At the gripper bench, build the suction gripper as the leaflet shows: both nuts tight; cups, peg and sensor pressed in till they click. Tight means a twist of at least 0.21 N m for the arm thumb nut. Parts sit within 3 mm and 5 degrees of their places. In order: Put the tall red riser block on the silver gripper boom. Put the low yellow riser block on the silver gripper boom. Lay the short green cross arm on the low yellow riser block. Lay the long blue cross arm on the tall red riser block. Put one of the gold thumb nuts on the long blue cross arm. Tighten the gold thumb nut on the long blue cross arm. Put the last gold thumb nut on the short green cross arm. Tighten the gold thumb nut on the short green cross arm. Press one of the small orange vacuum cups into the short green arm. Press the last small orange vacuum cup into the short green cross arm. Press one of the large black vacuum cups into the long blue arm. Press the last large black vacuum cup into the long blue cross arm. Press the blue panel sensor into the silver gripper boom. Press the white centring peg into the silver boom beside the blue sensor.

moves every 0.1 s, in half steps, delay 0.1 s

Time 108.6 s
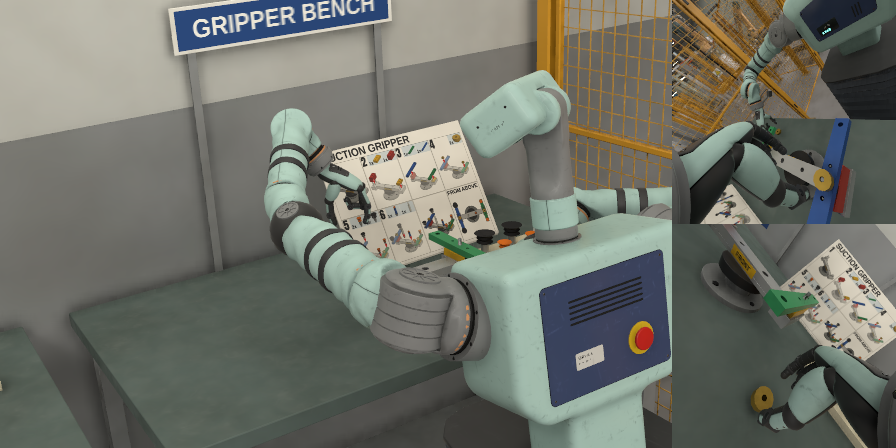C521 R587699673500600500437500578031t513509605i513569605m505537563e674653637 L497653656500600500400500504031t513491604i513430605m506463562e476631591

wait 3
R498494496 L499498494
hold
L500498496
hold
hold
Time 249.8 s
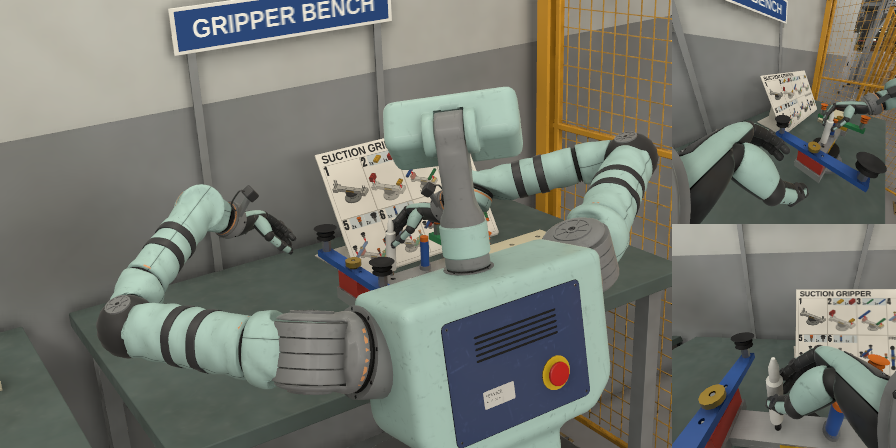C521 R518670666431571483475499597013t513526605i519552606m504551605e623623628 L468654632573568498500498400042t513488604i518434605m504433605e415646542

hold
hold
R500496498
hold
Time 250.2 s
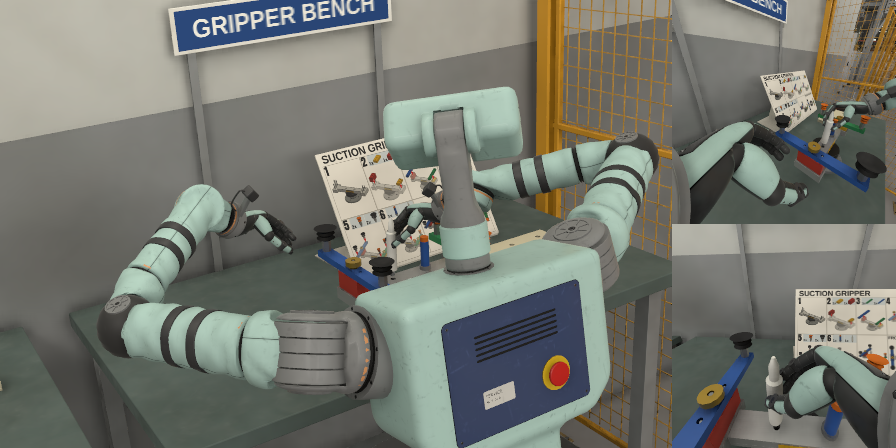C521 R519670666431571483475499597013t514526605i519552606m504551605e623623628 L468654632573568498500498400042t513488604i518434605m504433605e415646542

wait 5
R500498498
R500502498502502498500
R499504496501502496500
R499504496
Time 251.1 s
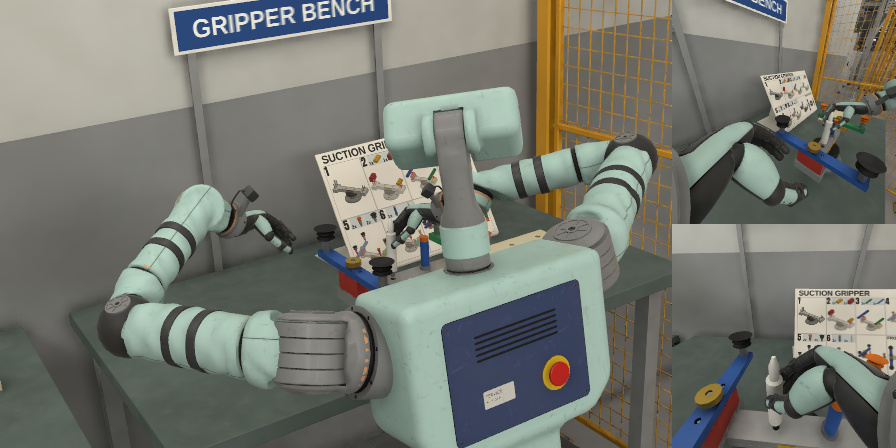C521 R518671667432572484476499597013t514526605i519552606m504551605e623623628 L468654632573568498500498400042t513488604i518434605m504433605e415646542

R499504496
R502504498
R502502498
R500502498
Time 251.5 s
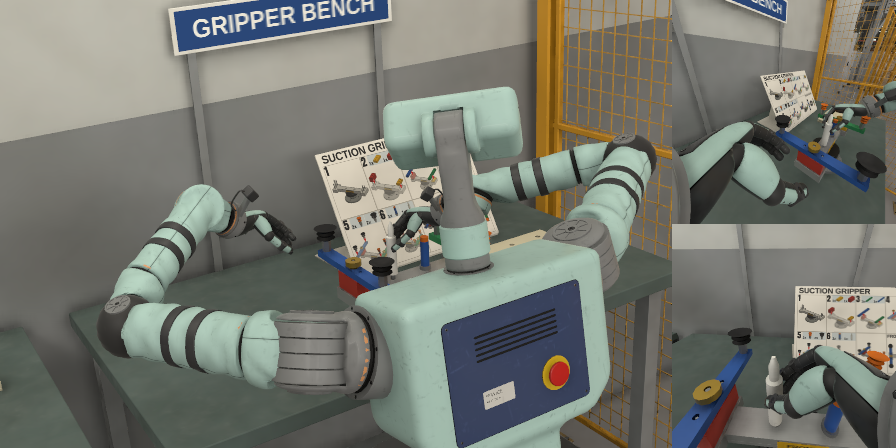C521 R518672667432572484476499597013t514526605i519552606m504551605e623624628 L468654632573568498500498400042t513488604i518434605m504433605e415646542

R499504496t502521493i498484494m500496499
R499506496
R500496498
hold
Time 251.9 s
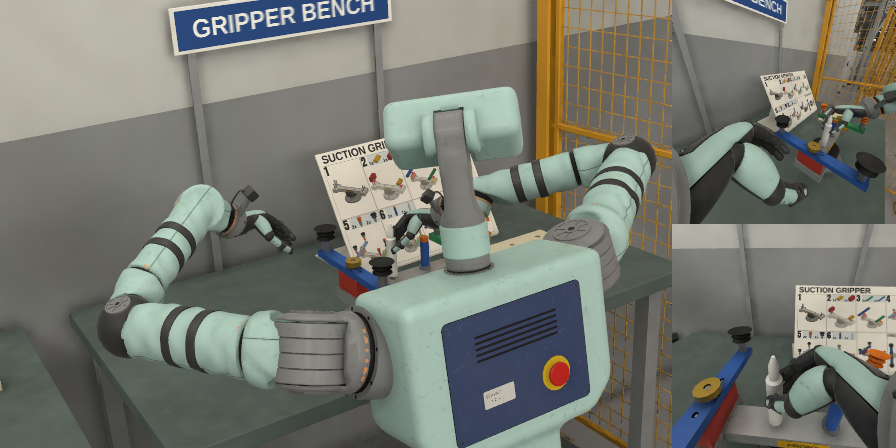C521 R518673666432572484476499597013t514526605i519552606m504551605e622624629 L468654632573568498500498400042t513488604i518434605m504433605e415646542

hold
hold
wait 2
R501504496
R501512496
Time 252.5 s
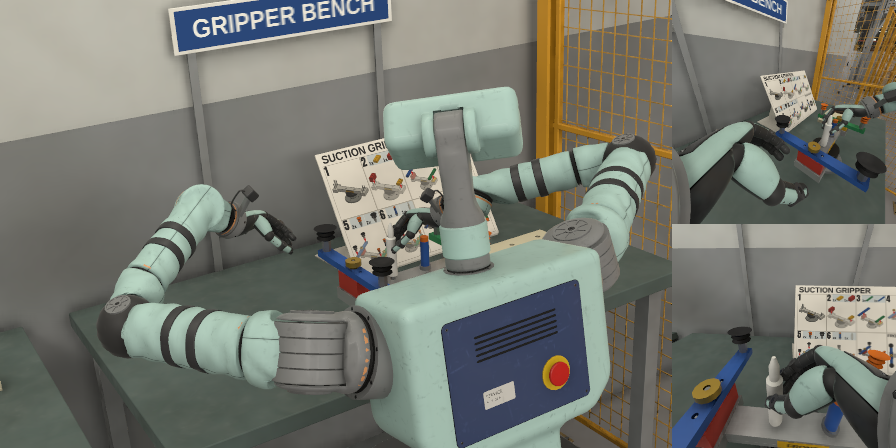C521 R518673667433572484476499597013t513526605i518552606m503551605e622624629 L468654632573568498500498400042t513488604i518434605m504433605e415646542

R500516498
R500514498
R500516498
R500518500
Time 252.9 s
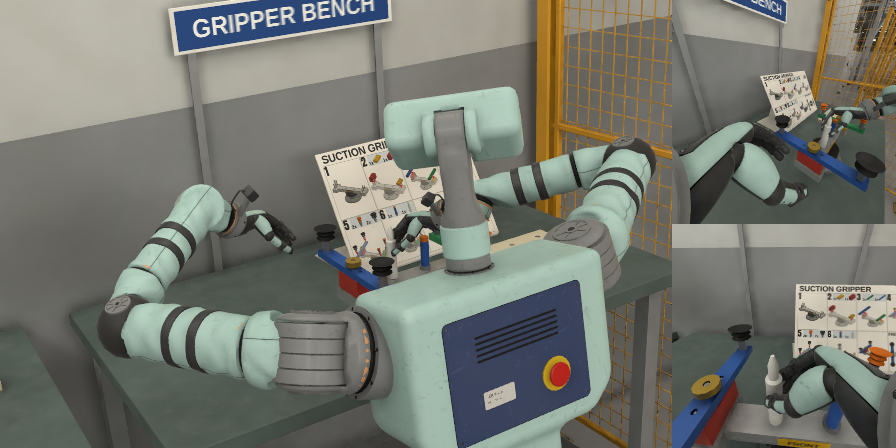C521 R518675666432572485476498597013t515526605i519552606m504551605e622626629 L468654632573568498500498400042t513488604i518434605m504433605e415646542

hold
Rt499520493
R500502498
R500496498
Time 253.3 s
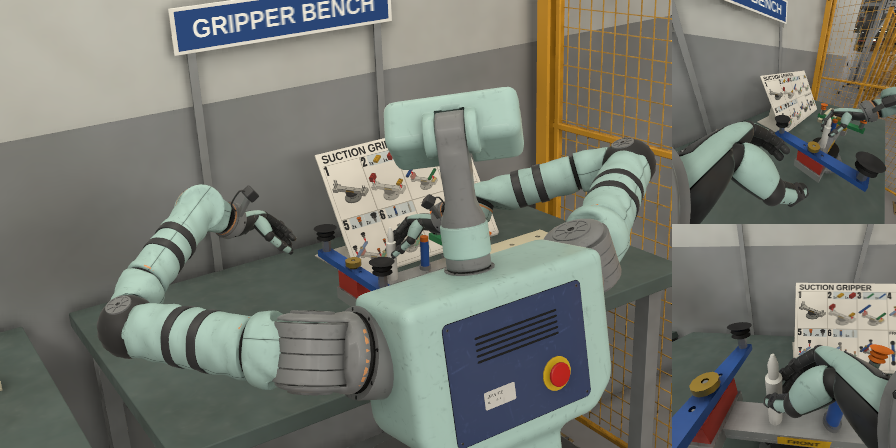C521 R518676666432572485476498597013t516526605i519552606m504551605e622626629 L468654632573568498500498400042t513488604i518434605m504433605e415646542

R500492498
R500490498
hold
hold
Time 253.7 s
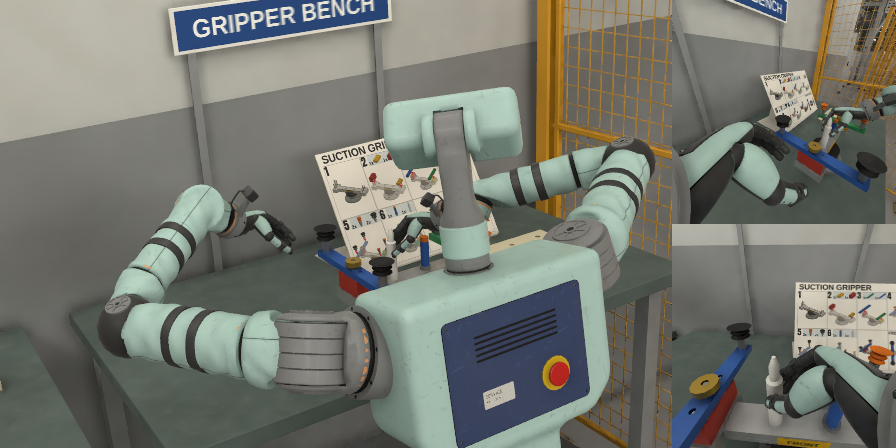C521 R518675667433572484476499597013t513526605i518552606m503551605e622625629 L468654632573568498500498400042t513488604i518434605m504433605e415646542

R501496496
R501498496
R502500498
hold
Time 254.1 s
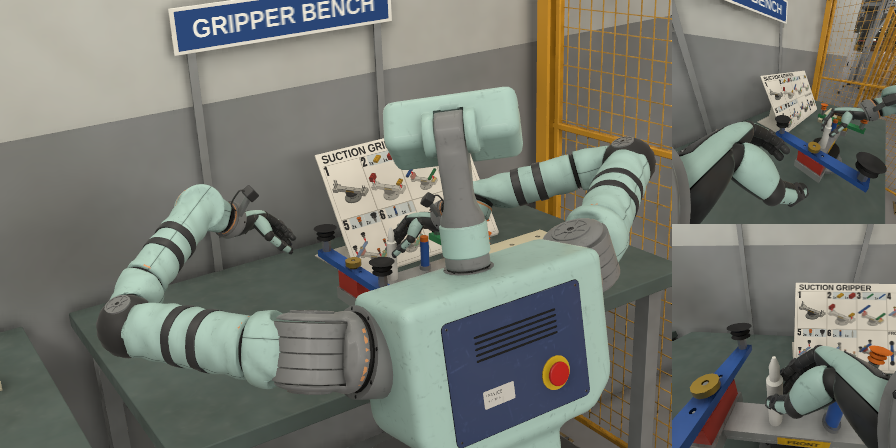C521 R518675667432572484476499597013t513526605i518552606m503551605e622626629 L468654632573568498500498400042t513488604i518434605m504433605e415646542

R500498498
hold
Rt501515495i499487496m500497499
Rt500505499i500496499m500499500
R501496496t500499500i500501500m500501500
Rt500499500i500501500m500502500
Rt500498500i500501500m500502500
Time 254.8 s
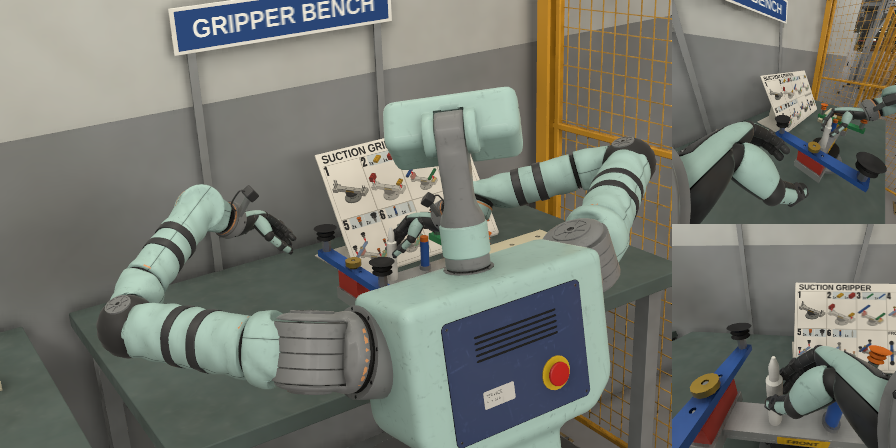C521 R519675666433572484476499597016t513524605i519554607m503552606e622626629 L468654632573568498500498400042t513488604i518434605m504433605e415646542

Rt500498500i500502500m500503500
R504496497t500495500i499506499m500505500
R521486502t500492500i499509499m500510500
R540472506500502500500t500492499
R558458513500508502500t500495499
